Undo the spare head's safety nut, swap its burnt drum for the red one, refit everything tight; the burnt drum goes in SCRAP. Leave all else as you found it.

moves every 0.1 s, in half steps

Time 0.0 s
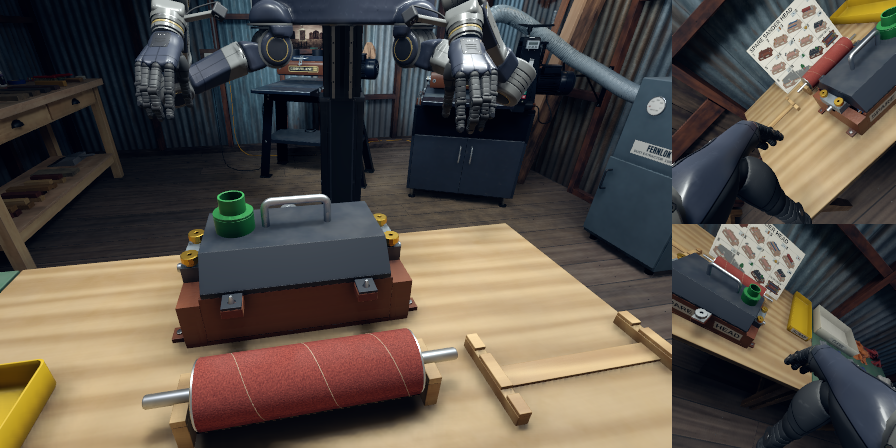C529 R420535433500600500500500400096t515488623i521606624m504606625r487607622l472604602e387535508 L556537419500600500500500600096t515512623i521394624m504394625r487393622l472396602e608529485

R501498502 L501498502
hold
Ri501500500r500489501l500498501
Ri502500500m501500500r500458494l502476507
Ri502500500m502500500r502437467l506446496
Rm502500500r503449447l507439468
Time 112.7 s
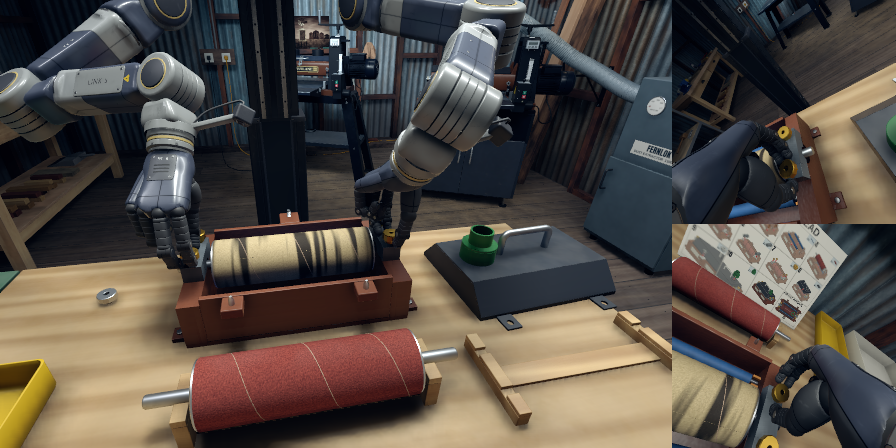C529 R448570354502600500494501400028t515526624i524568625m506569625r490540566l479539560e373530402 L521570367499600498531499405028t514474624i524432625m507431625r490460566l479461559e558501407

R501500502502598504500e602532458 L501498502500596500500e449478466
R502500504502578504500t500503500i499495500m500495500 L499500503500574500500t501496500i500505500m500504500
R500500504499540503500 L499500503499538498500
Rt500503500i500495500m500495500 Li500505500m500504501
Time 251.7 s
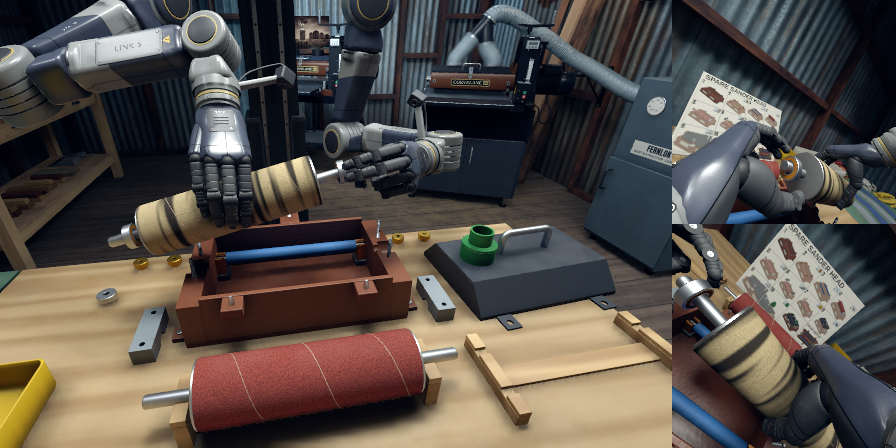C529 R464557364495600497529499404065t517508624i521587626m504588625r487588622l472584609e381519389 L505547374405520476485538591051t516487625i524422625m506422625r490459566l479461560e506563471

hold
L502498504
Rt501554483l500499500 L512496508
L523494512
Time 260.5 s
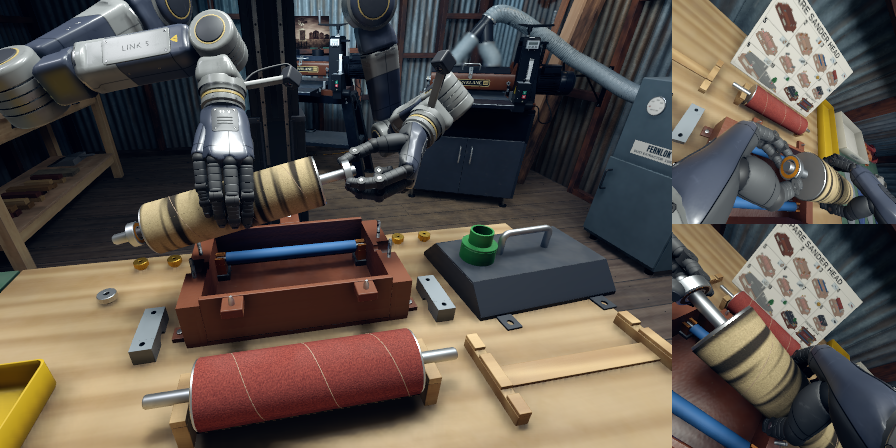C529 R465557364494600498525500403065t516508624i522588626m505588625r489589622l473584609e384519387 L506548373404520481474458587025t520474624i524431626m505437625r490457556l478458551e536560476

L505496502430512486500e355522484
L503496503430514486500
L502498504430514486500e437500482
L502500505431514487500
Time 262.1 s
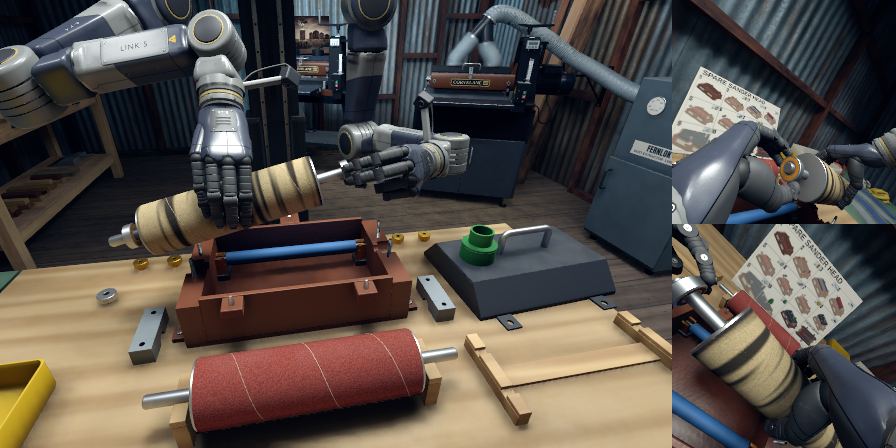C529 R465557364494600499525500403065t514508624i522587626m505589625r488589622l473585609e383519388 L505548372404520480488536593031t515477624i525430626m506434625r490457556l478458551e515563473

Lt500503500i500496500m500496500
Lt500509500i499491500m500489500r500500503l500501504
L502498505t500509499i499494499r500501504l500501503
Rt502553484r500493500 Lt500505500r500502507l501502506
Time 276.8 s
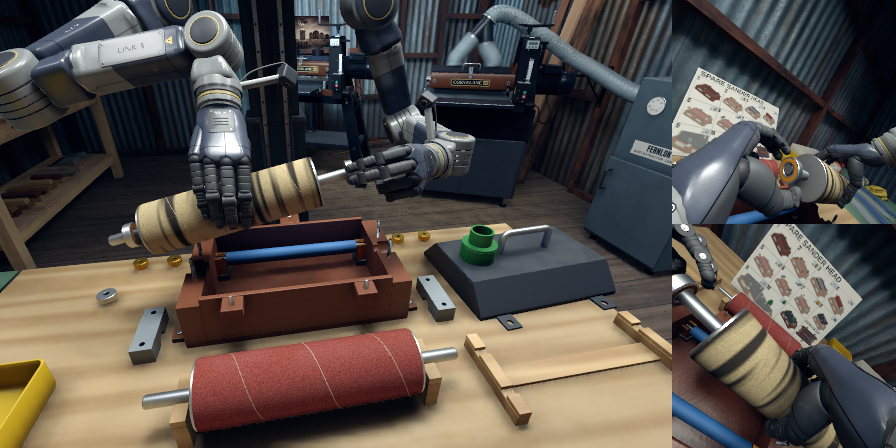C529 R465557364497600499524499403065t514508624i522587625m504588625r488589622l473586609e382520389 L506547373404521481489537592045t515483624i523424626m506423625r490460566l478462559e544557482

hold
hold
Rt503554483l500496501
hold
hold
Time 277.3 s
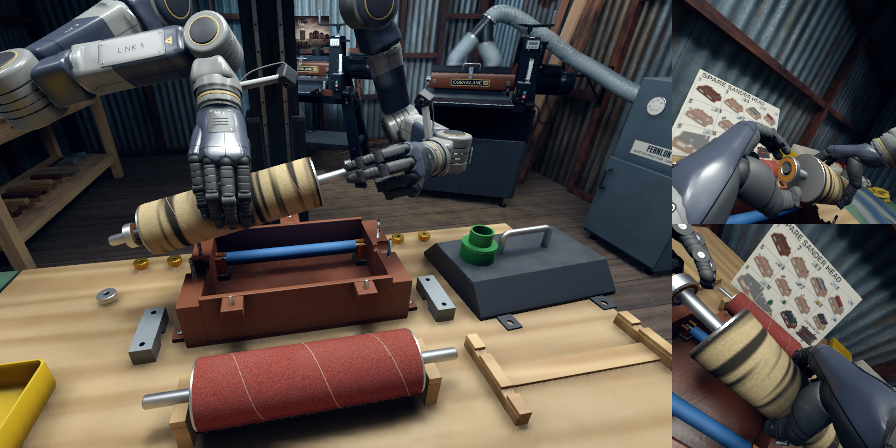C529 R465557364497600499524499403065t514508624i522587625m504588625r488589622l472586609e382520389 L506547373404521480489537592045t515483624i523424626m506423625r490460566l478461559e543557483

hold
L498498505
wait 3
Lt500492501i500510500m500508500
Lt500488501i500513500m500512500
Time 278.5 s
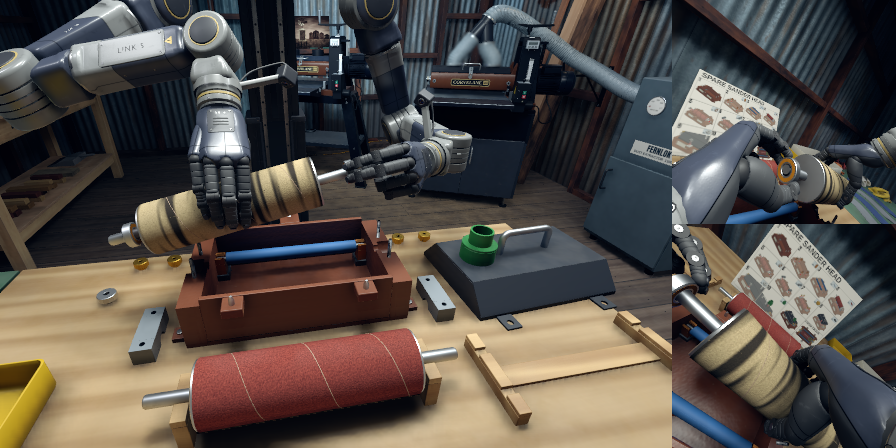C529 R465557365497600499524499403065t514508624i522587625m505588625r488589622l473586609e382520389 L506547373404521480489537592029t515476624i524433626m506433625r490460565l478461559e543557483

Lr500500497l501500497
Li497517495m500511496r500500497
R499492503500502500500 L500498504499500498500r500500497l501500498
Lr500500497l501500498
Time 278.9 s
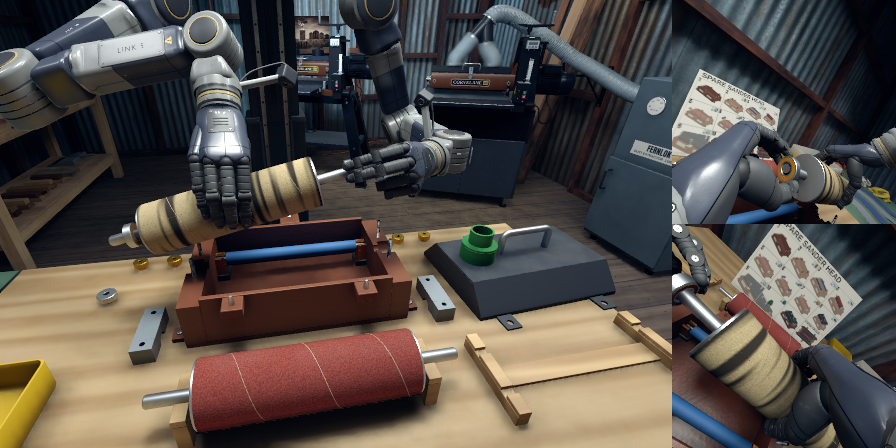C529 R465557365498600499524499403065t514508624i521587625m505588625r488589622l472586609e382520389 L506547373404521480489537592027t515475624i524432626m506433625r490460562l479461556e543557483

hold
R499490503 Lr500499497l500500498
Rt505554483l500496501
Lr500499497l500500498
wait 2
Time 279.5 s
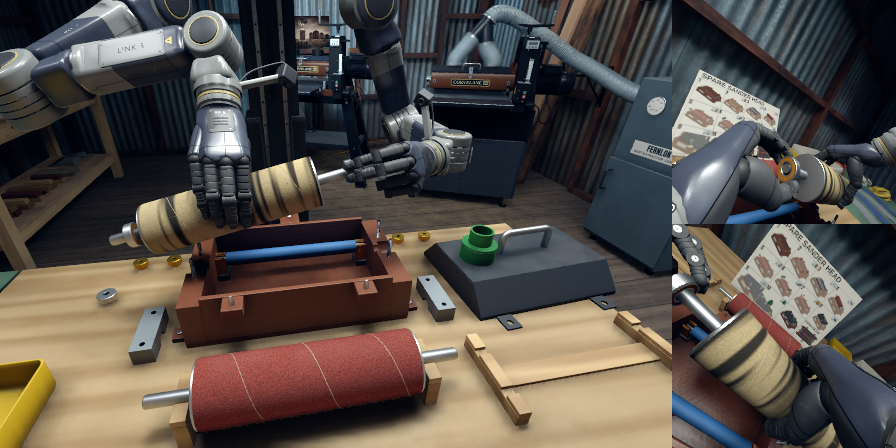C529 R465557365498600499524499403065t515508624i522587625m505588625r488589622l472586609e382520389 L506547373405522480489537592027t515475624i524432626m506433625r490459557l479460552e543557483

L500498504517496503500r499499499l500499499e524488509
L502498504534492507500
L502498505545490508500t505472490i498518494m499513495r500498499
L502498505553488511500t507469489i498519494m499515494l500499499
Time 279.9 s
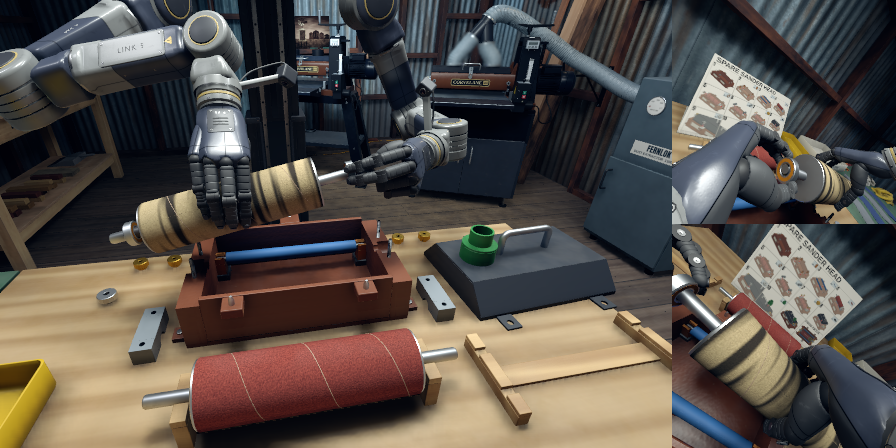C529 R465557365498600499524500403065t515508624i522587626m505588625r488589622l472586609e382520389 L506547373405522480483516597027t512475624i524434626m506432625r490458556l478459551e552552486

L504498505558486511500t508469489e603428495
L503498503559486513500t510469489m499516493
L502496504559486513500t512469489i496516495
L502496504559486513500
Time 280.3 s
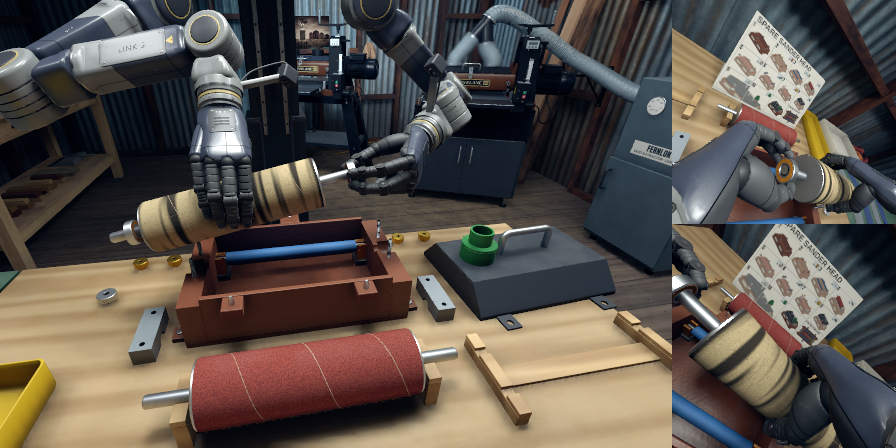C529 R465557365497600499524500403065t515507624i522587626m505588625r488589622l473586609e382520389 L507547373404522480474472592026t510474624i526435626m506432625r490457556l478459551e573535483

L502498504558488511500t513469489i496516494r499500500e568416447
L502498504558488511500
L501498502552488509500
L501498502541490508500t512469489i496517494
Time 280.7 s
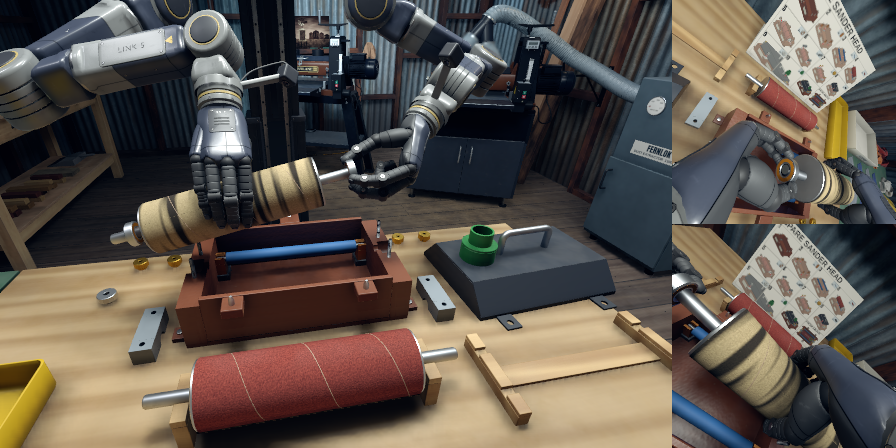C529 R465557365497600499524500403065t515508624i522587626m505588625r488589622l473586609e382520389 L507547373404522480471436571026t512475624i525435626m506433625r490457556l478459551e584520473

L502498504524494505500
Ri498472496l500497500
hold
hold
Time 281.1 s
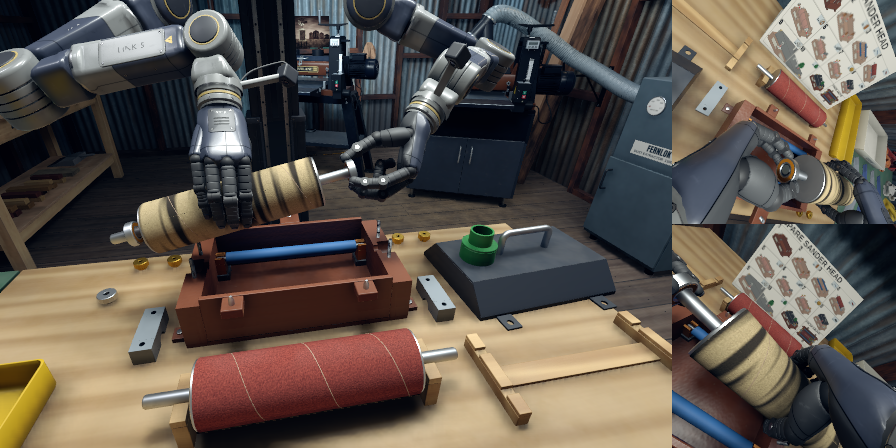C529 R465557365497600499524500403065t515508624i521587625m505588625r488589622l473586609e382520389 L507547373404522480471428563026t515475624i524434626m505433625r490457556l478459551e585518470

Rt505554483m500483497l500496501 L502498504517496503500
L502498504534494507500
L503498503546490510500e514458454
L503498503555488510500
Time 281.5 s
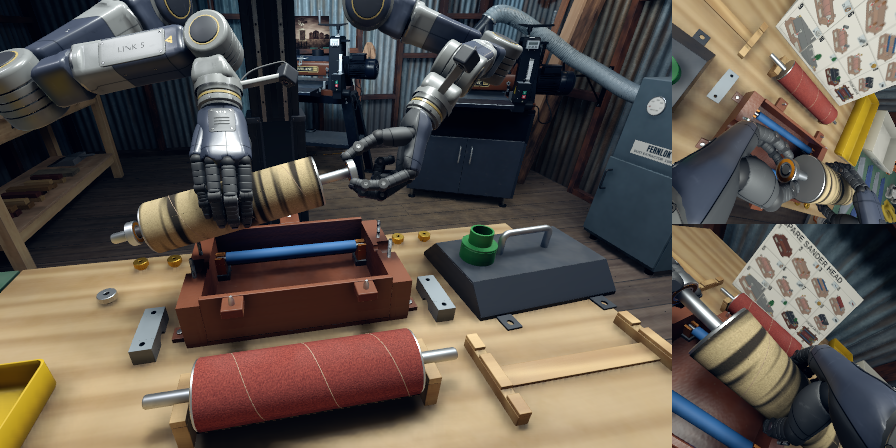C529 R465557365498600499524500403065t516508624i521587625m505588625r488589622l473585609e382520389 L507547373404521480472415545026t516475625i524434626m505433625r490457556l478459551e587513464

L502498505560488510500t508468488i497518494m500514495
L502498505560488512500
L502498505559488513500
L502498504559486513500e494474448
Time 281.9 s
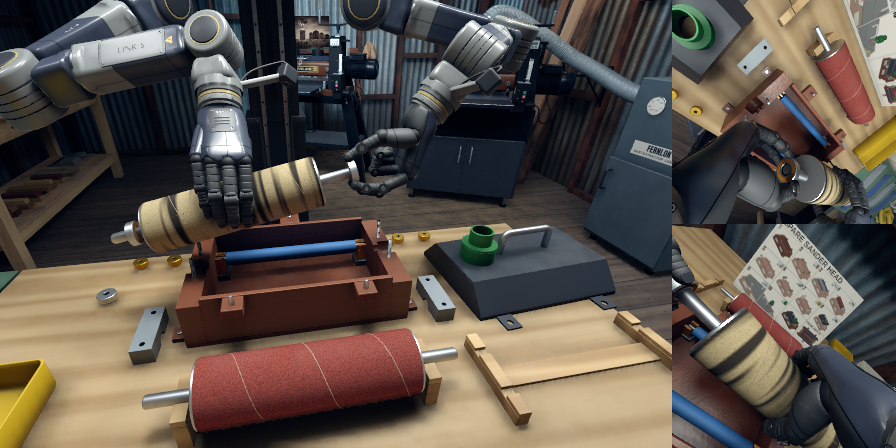C529 R465557365498600499525500403065t516508624i521587625m505588625r488589622l473585609e382520389 L507547373404521481478403502026t516475624i525434626m506433625r490457556l478459551e588506453

L502498504560486512500
L502498505558488511500
L502498505551490510500
L502496505542492510500
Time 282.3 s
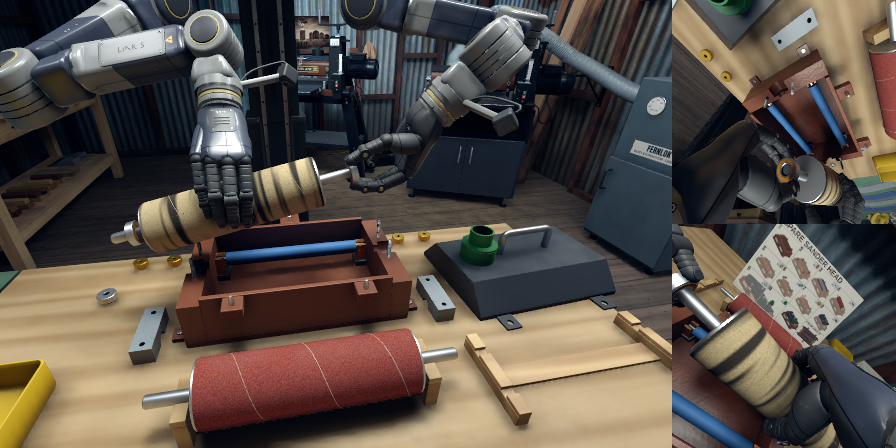C529 R465557365498600499525500403065t516508624i521587625m505588625r488589622l473585609e382520389 L507547373404522480488409460026t516475624i525434626m506433625r490457556l478459551e586503444

L502496505525496506500
hold
hold
L502498505483504497500
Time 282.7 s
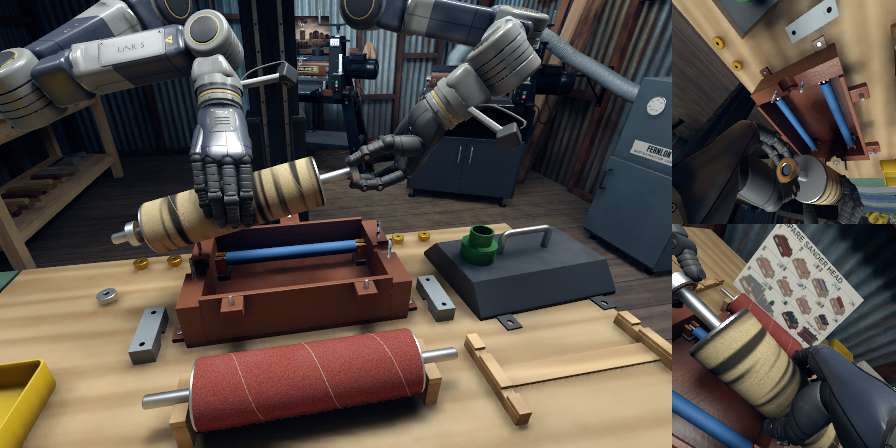C529 R465557365498600499525500403065t516508624i521587625m505588625r488589622l473585609e382520389 L508547373404521481491413451026t516475624i525434626m506433625r490457556l478459551e585503441

L502498504462508493500e510500526
L502498505447512489500
L504498505439514486500t503468488i496519493m500512494
Rt502554483l501497500 L504498505435514488500e509522555
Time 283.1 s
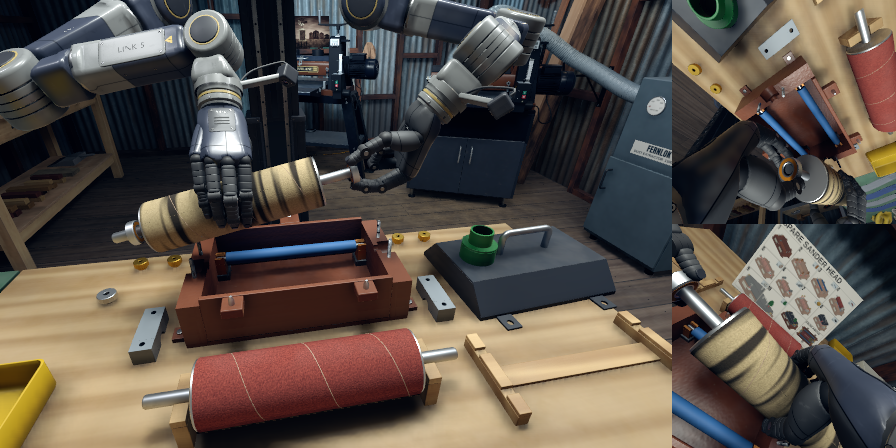C529 R465557365498600499524499403065t517508624i521587625m504588625r488588622l473585609e382520389 L508547374404522481481403486025t525475624i524433626m505437624r490457556l478459551e587504449

L504498505433514487500t495468489m501508496
L504498505430514486500t491470489
L503496503430516486500t488470489i497521493e496540563
L503496503432516485500
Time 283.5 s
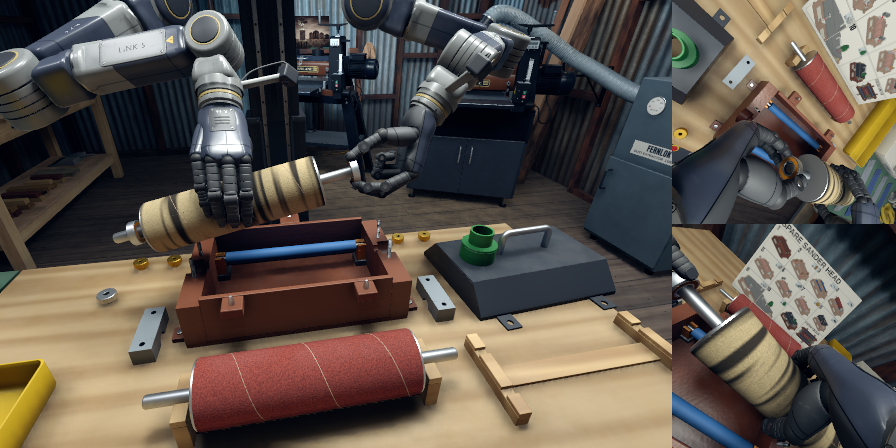C529 R465557365498600498524499403065t517508624i521587625m504588625r488588622l473585609e382520389 L508547374404521481473411536024t528474624i523432626m506437624r490457556l478459551e588511462

L504498505432514485500t487470489i498521493e481552565
L502496505431514487500
L502496505430514486500t488471489i499519494m500511496
L504498505430514486500t489471489m500513495
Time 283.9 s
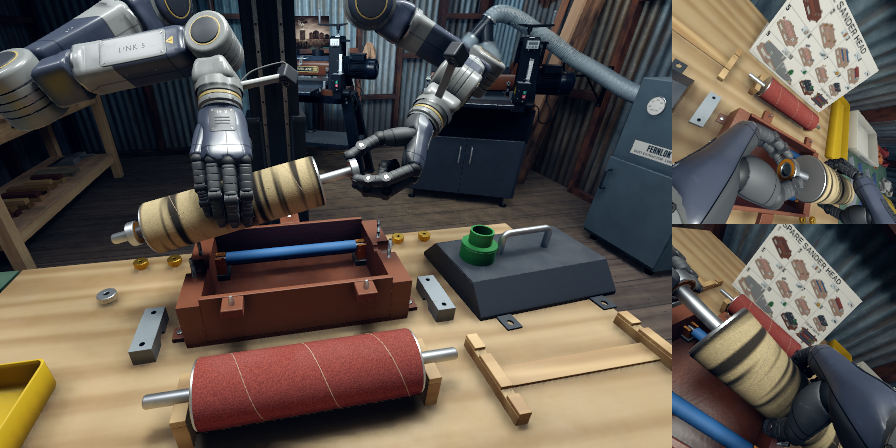C529 R465557365498600498525499403065t516507624i521587625m505588625r488588622l473585609e382520389 L508547374404521480471442576025t522473624i524434626m506433625r490457556l478459551e582524477

L503498503432514485500
L503498503432514485500
L503498503432514485500m500517493
L503498503432514485500
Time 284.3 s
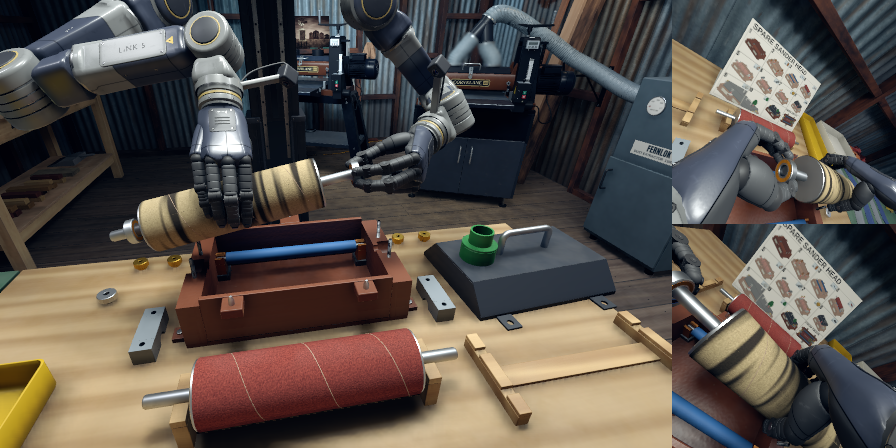C529 R465557365498600498524499403065t516507624i521587625m504588625r488588622l473585609e382520389 L508547374404521480477489597026t513473624i524435626m507431626r490457556l478459551e564543487

Rt502554483i499472496r501493499l500495501 L503498503433514487500t500472489i497516494m499518492
L503498503440512488500
L504498505449510490500
L504498505469504494500
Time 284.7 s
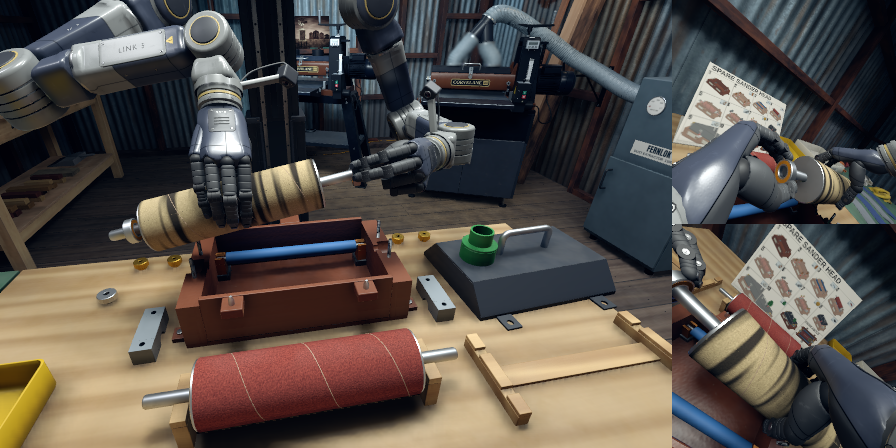C529 R465557365498600498524499403065t516507624i521587625m504588625r488588622l473585609e382520389 L508547374404521480488532594026t512474624i523436625m506431626r490457556l478459551e546555485

L504498505488500497500t502470490i498514495
L504498505
hold
Lt502476492i498512496m500514494
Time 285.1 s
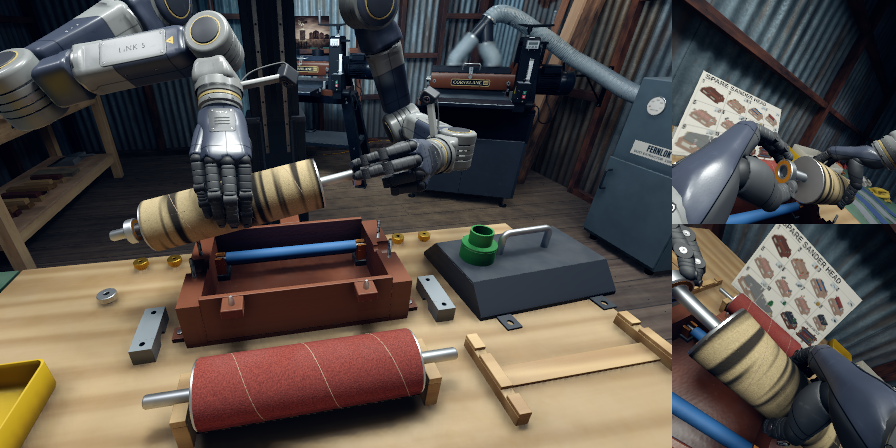C529 R465557365497600498524499403065t516507624i521587625m504588625r488588622l473585609e382520389 L508546374404521480488536592026t513474624i523436625m506431626r490457556l478459551e544556484

L501498502t500491498i499504499m500505498e507498497
L498500501t500501500i500499500m500499500
L496500502t499502500i500498500m500498500
L495498504t500503500i500498500m500497500
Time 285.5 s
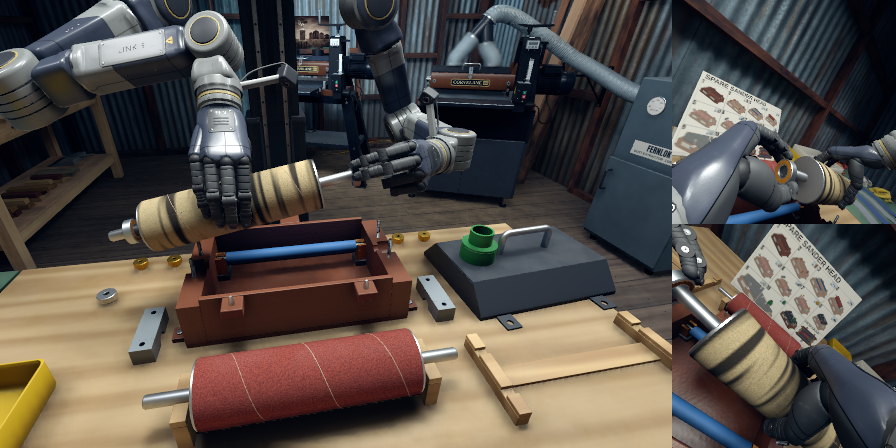C529 R465557364497600499524499403065t516507624i521587625m504588625r488588622l473585609e382520389 L508547373405521479488537592030t513476624i524434626m506429626r490457556l478459551e545556484

L495498504t500504500i500497500m500497500
Lt501509500i500488500m500490500r500501502l501502502
Lt501507500i500487499m500492499r500502506l501502505
L499500503503500501500t501504500i500492499m500495499r500501505l500501504
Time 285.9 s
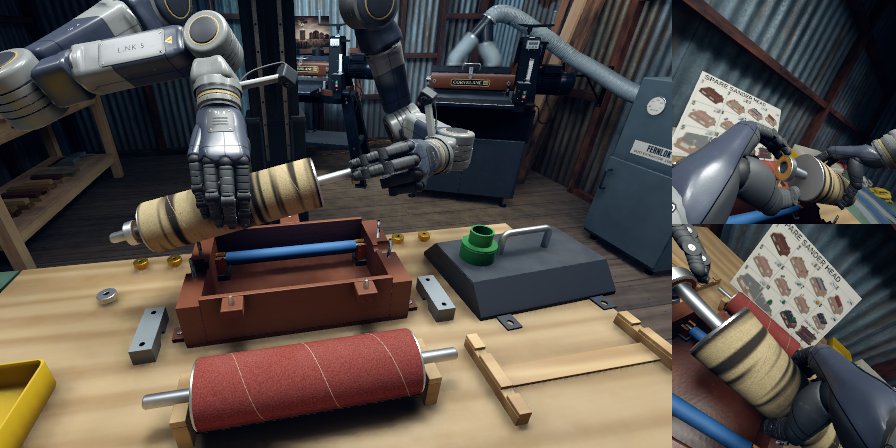C529 R465557364497600499523499403065t516508624i521587625m504588625r488588622l472585609e382520389 L508547374405521479488537592047t514483624i524423626m506421626r490458558l479460553e544556484

L499498503521496504500t501501500i500499500m500501500r500501503l500499504
L500498504544490509500t501500500r500502504l500500504
L500498504553488511500m500502500l501501504
L500498504556488512500e598436499
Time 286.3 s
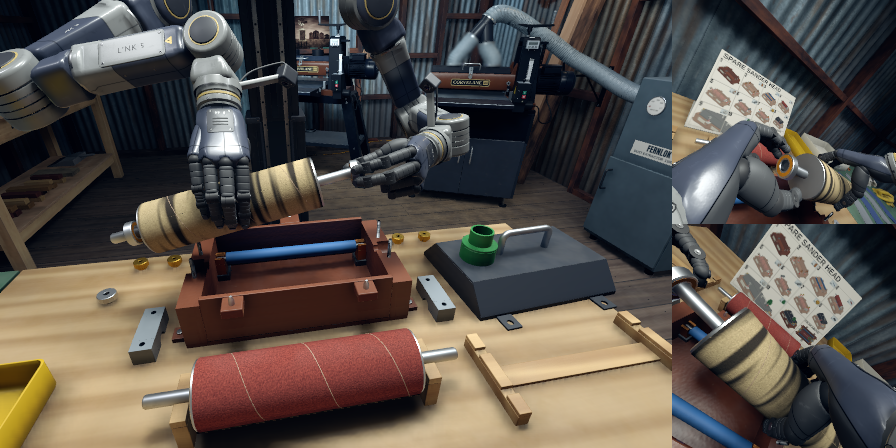C529 R465557364498600499523500403065t516508624i521587625m504588625r488588622l472585609e382520389 L508547374405522480481510598048t514484624i524422626m506421626r490461564l478461558e555550487

L497498503556488512500r500500502
L499498503556486512500r500499501
L499496503559486513500r500499501
L499496503556488512500
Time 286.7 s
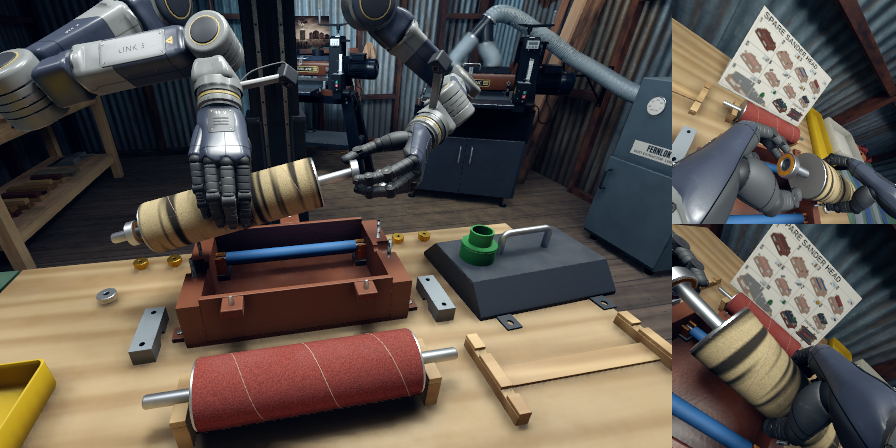C529 R465557364498600499523500403065t516508624i521587625m504588625r488588622l472585609e382520389 L508547374405522480473466590048t515484624i524422626m506422625r490460565l479461559e577531482

L498496501535492509500
L499498503512496503500
hold
hold
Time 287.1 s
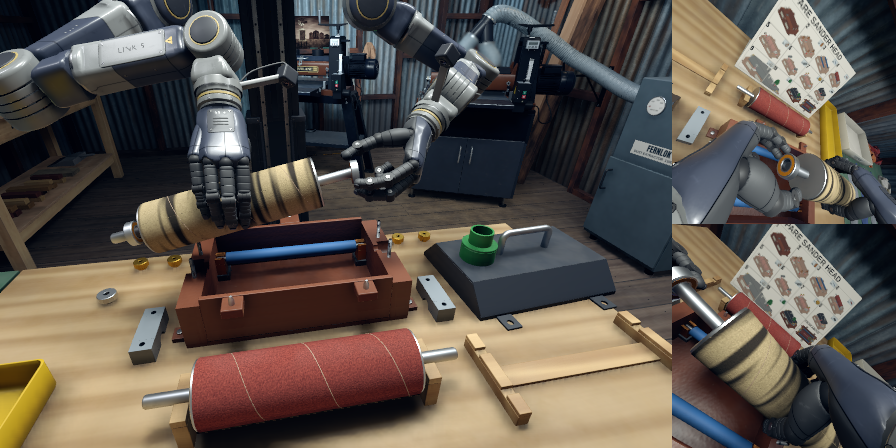C529 R465557364498600499523500403065t516508624i521587625m504588625r488588622l472585609e382520389 L508547374405522480472452583048t515484624i524422626m506422625r490460566l479461559e581525478

L499500498501502502500
L499500494501504502500
L499498494500504500500
hold
